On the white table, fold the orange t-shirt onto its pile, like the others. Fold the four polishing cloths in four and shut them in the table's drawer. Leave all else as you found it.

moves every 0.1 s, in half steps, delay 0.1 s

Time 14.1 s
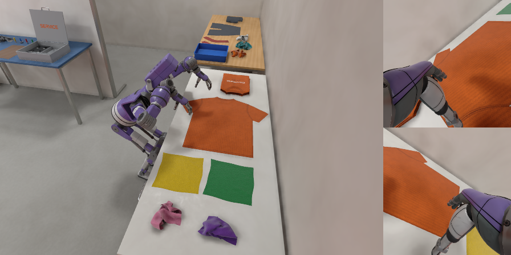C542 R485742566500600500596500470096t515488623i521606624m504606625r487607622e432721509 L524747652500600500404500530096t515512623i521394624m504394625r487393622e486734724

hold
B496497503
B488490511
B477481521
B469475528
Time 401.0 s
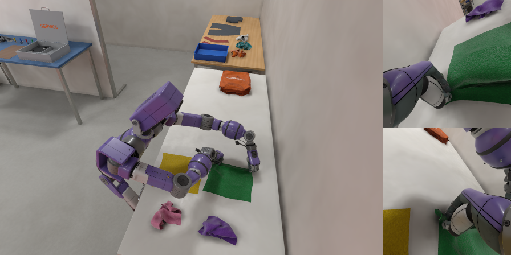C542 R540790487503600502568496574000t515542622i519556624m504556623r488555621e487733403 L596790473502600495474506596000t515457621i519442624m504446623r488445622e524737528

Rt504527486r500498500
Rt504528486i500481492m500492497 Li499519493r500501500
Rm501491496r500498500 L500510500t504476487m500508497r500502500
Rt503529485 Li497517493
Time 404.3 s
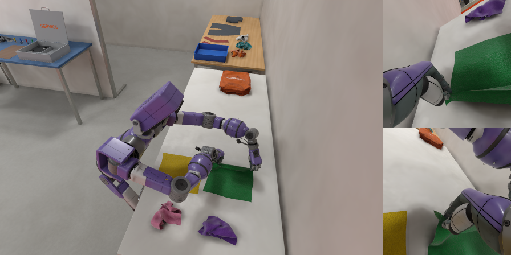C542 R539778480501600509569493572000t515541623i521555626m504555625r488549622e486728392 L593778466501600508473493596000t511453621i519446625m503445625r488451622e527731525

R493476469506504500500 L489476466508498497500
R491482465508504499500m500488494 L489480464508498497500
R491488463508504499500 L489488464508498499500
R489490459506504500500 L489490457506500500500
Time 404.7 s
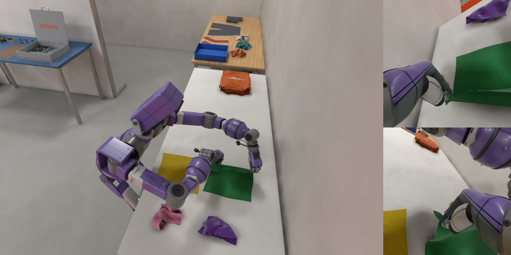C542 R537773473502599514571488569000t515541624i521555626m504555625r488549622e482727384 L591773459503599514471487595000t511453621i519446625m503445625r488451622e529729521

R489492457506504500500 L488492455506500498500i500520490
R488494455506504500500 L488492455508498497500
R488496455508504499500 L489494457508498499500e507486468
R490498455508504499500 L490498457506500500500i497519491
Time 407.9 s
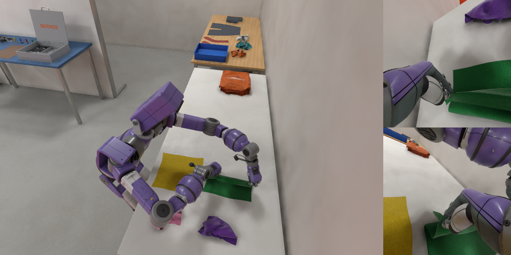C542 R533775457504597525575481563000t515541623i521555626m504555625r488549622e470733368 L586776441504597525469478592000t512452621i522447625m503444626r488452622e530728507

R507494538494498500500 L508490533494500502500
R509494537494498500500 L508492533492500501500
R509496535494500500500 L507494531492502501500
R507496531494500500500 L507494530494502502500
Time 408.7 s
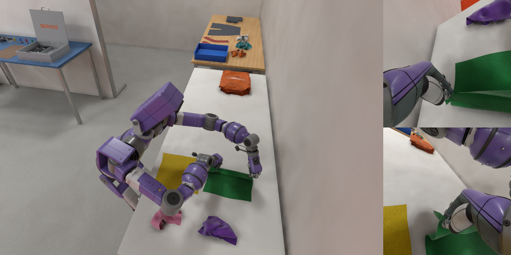C542 R535774468503599517574486566000t515541623i521555626m504555625r488549622e479730379 L589773452503599517470485594000t512452621i522447625m503444626r488452622e530728517

hold
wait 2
R498500494 L498500494
R496502489502500499500 L498502488502500499500
R494502479504500499500 L495504481504500499500
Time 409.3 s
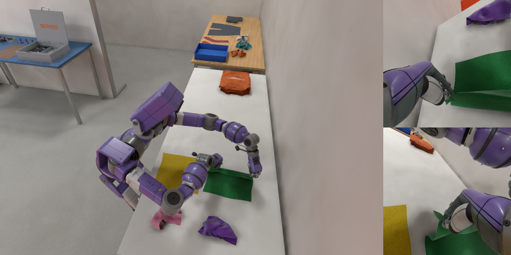C542 R535774468503598517574486566000t515541623i521555626m504555625r488549622e478730378 L589773451502598517470484594000t512452621i522447625m503444626r488452622e530728516

R494504472504502500500 L495506476506500498500
R493506469506502500500 L493506470506500498500
R491508465506500500500 L493510469506498498500
R491510465506500500500 L493512469506498498500
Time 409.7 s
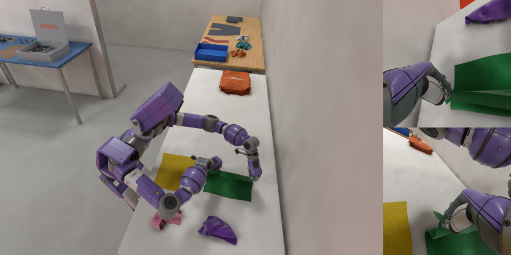C542 R534775462504598521574483565000t515541623i521555626m504555625r488549622e473732372 L588775446504598521469481593000t512452621i522447625m503444626r488452622e530728511

R492512467506502500500 L493512469508500497500
R492514467508502499500 L493512469508500497500
R491514465508502499500 L493516470508498497500
R492516467506502500500 L493518470508498497500
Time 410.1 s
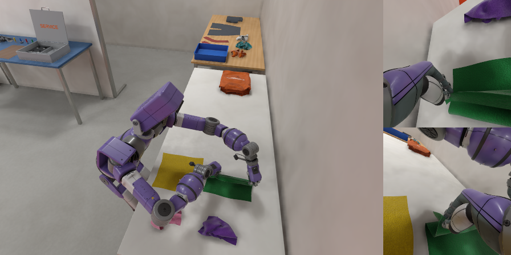C542 R532778455505596526575479563000t515541623i521555626m504555626r488549622e466734366 L586778439505596526468477592000t512452621i522447625m503444626r488452622e530728504

R492518471506504500500 L493520470508500497500
R492524471508504499500 L494522472508498499500
R494524472508504499500 L493524475508498499500
R495524474507504502500 L494522477508500497500
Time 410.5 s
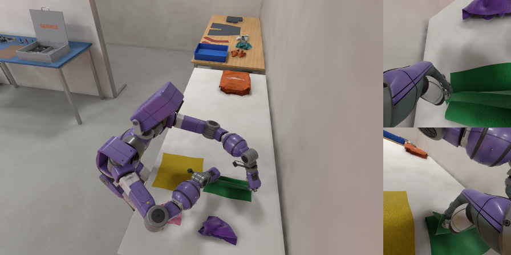C542 R530782448506595531576475560000t515541623i521555626m504555626r488549622e460737361 L585782433506595532467472590000t512452621i522447625m503444626r488452622e529729496

R495522481506502500500 L495520481508500497500
R496518484504502500500 L496518484506500498500
R498514488 L498512490504500499500
R500506494502502499500 L500506496
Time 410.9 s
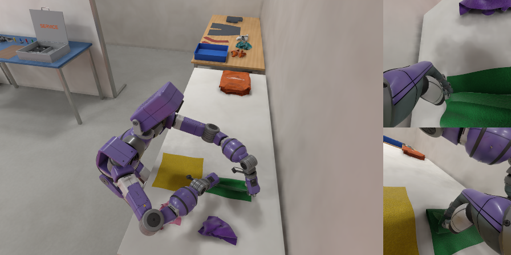C542 R529786444506594535578473557000t515541623i521555626m504555626r488549622e457739360 L584786430507593537467468589000t512452621i522447625m503444626r488452622e528730491

R499502498
R500500500500500500500 L500500500
hold
hold
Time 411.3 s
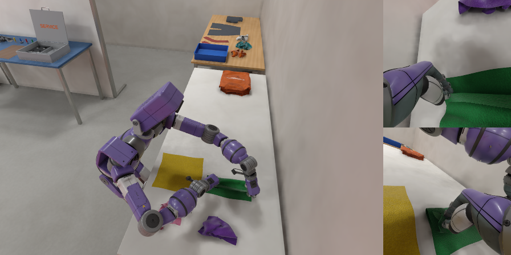C542 R529786444507593535578473557000t515541623i521555626m504555626r488549622e456739360 L584786429507593537466467588000t512452621i522447625m503444626r488452622e528730491

R500500500498500501500t505532483 L500500500498498501500t507475486m501512494r500499500
R499500503494500502500t503518491i500490495m500498497r499509502 L500500500494498502500t505489494i498507496m501502497r499490502
R499500503490500502500t501488501i500513500m500517500r499521502 L500500500490500502500t503518503i499484501m500484500r499476502
R501498502486500503500t500467502i500529500m500529500r499533501 L501500502486500503500t503537504i500471501m501471500r499466501e501502527
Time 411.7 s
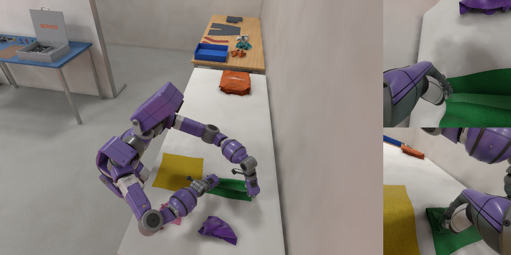C542 R529787444506594533578475557000t515542623i521556626m504557625r487552623e457739360 L584787429506594534466470589000t512452621i522446625m503443625r487447623e528731493

R501498502484500504500t500462501i499530500m501527500r500532498 L501498502482500504500t504543504i499472501m501473500r501475499
R501500502484500504500t500473500i500522499r501520498 L501498502482500502500t501530501i499478499
R500500500484500502500t500490499i500508499m500507500 L499500503484500502500t500512499i499491499m500494499r501493498
R501498502484500502500 L501500504484500504500r500495499
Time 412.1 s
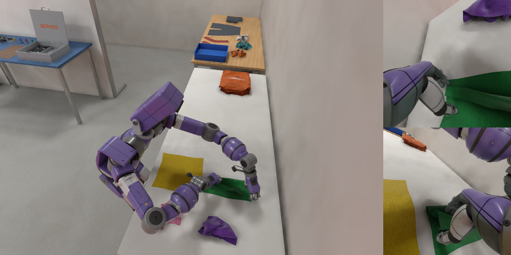C542 R529787444504598522578484560064t515507624i521586625m504585625r487586622e461736362 L584786429505597523467480592063t516492625i521415626m504414625r488418622e529732499

R499498503484500504500 L501500502482500504500
R501500502486500503500 L501502502484500504500
R501500502488498502500 L500500500488500502500t500499500
R500500500 L501498502492498501500
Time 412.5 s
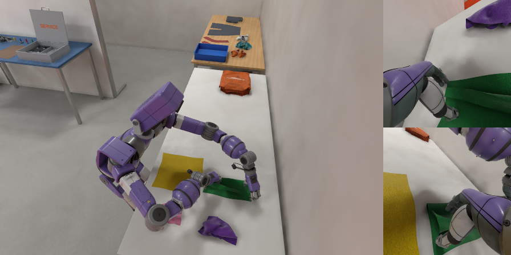C542 R529787444502599511579492561065t515507625i521587625m504587626r488587622e465734364 L584786429502599511467490594065t515493624i521414625m504414625r488413622e528735503

R499500498496500501500
R500500500 L500500500498500501500
hold
hold
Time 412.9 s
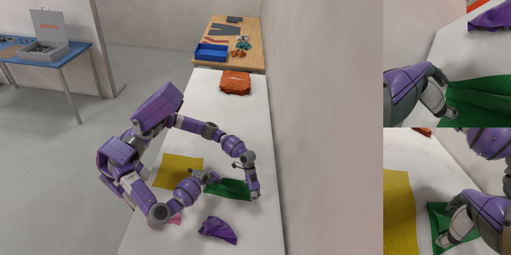C542 R529786444501600508578494562065t515507625i521587625m504587626r488587622e465734364 L584786429502600508466493594064t515492624i521414625m504414625r488413622e528735504

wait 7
R499496503 L502500499
R496492506497498499500 L504500499498500501500
R493488511496496500500 L508500499496498501500
R491488516496496500500 L511502500496496501500
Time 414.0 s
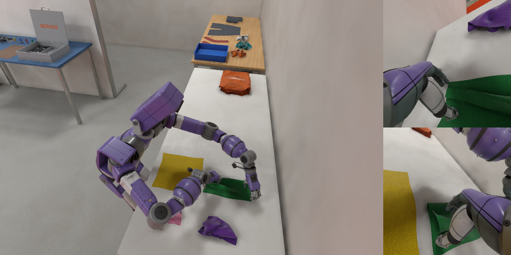C542 R529785445502600507578494562065t515507625i521587625m504587626r488587622e466733365 L584786429501600507466493594064t515492624i521414625m504414625r488413622e528735503

R487490517496494500500 L515502499496496500500
R485494516494494500500 L516502498494496500500
R483504519494496502500e512492510 L518504498494496500500
R483512519494498502500 L518508496494496500500
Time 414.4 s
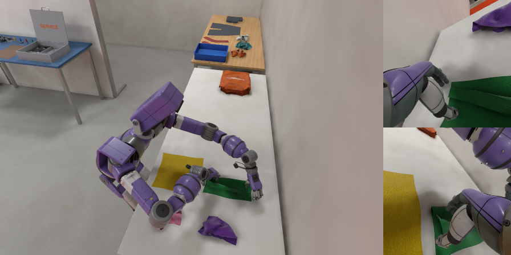C542 R526784448501600503575497566065t515507625i521587625m504587626r488587622e468731367 L587787429500600504464497593064t515492624i521414625m504414625r488413622e528735501

R486516514496500501500 L515510494496496500500
R486518509496502501500 L511510494496496501500
R489512500 L505506490498496501500
R494506489498504501500 L499502485
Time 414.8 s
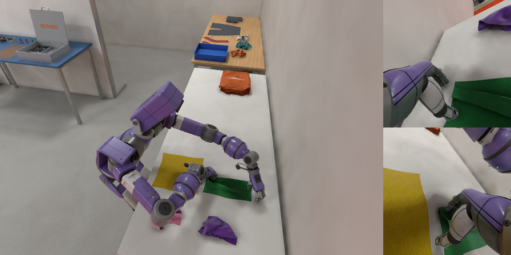C542 R523787451500600500576500565065t515507625i521587625m504587626r488587622e469733368 L590789427500600500461499592064t515492624i521414625m504414625r488413622e527736498

R494504479500504500500 L498500482500498500500
R494504472500504500500 L497500480500498500500
R495502468500506500500 L496500478500498500500
R494502466500506500500 L495500476500496500500
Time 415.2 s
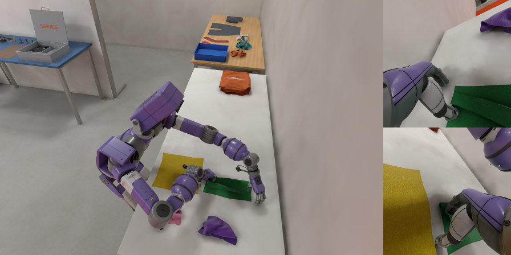C542 R522788446500600500578500563065t515507625i521587625m504587626r488587622e465733364 L589789423500600500460500591064t515492624i521414625m504414625r488413622e527735494

R492500467500504500500 L495500476
R493500469500504500500 L495500476500498500500
R494500472500506500500 L497500480
R495502474500506500500 L497500480499496498500
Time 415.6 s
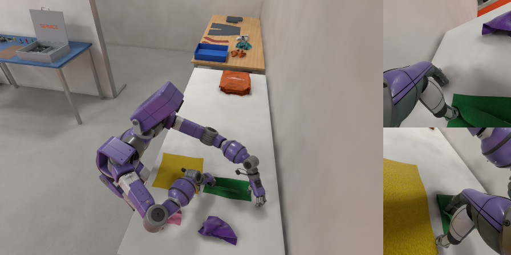C542 R520788439500600500580500560065t515507625i521587625m504587626r488587622e461732360 L589789418499600500458499591064t515492624i521414625m504414625r488413622e526735490

R494502472500506500500 L498500482
R492502473500506500500 L497500480500498500500
R492500473500506500500 L497500480500498500500
R495500474500506500500 L498500482500496500500
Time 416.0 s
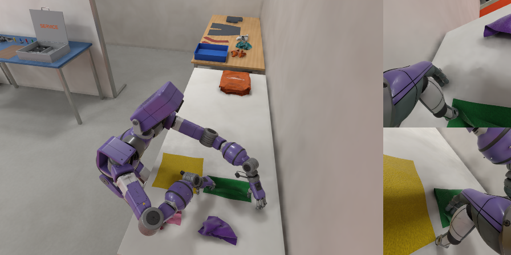C542 R519788433500600500583500556065t515507625i521587625m504587626r488587622e456732357 L588789414500600500456500590064t515492624i521414625m504414625r488413622e526734486

R495500474500506500500 L498500482
R495500474500506500500 L498498482500498500500
R494500472500506500500 L498500482500496500500
R494500472500506500500 L496500482
